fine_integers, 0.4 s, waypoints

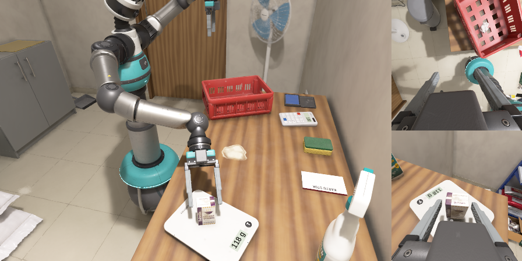R 505 -574 83, 28 -77 -57, -94 -34 0, 66. L 340 262 321, 1 0 -100, 0 -100 0, 80. Camera 625 -997 621, -25 78 -57, 96 27 -5
50451,-57429,8331,19571,-13695,10256,6618,33956,26177,32081,-31395,23,-95,8000

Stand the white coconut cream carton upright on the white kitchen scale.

48614,-52565,15242,19553,-13689,10237,6618,33973,26209,32067,-31397,22,-98,8000
